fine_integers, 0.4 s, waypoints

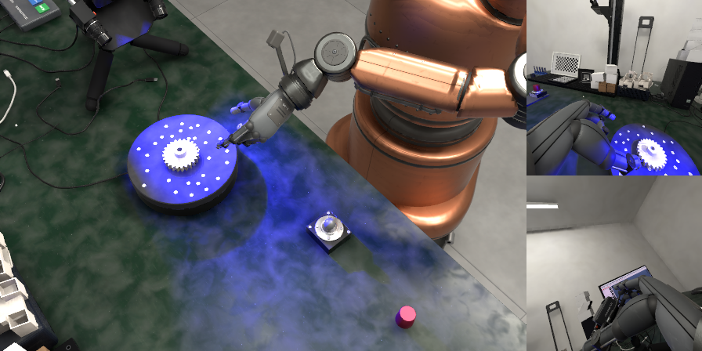R 407 -306 306, 89 45 9, 38 -83 42, 81, tips 13 -10 103, 18 89 104, 3 90 105, -11 90 102. L 651 18 173, 47 -66 -59, -82 -58 -1, 45, tips 12 0 104, 13 -79 105, 5 -37 63, -8 -34 55. Camera 955 530 900, -33 -45 -83, -78 62 -3
40673,-30550,30614,-18836,-9147,-23001,8060,1251,-1033,10330,1776,8897,10428,329,8961,10529,-1056,8988,10219,65145,1772,17340,22039,-11481,11272,4502,1237,-13,10415,1261,-7891,10529,525,-3659,6255,-844,-3387,5511

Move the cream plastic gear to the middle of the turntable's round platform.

done
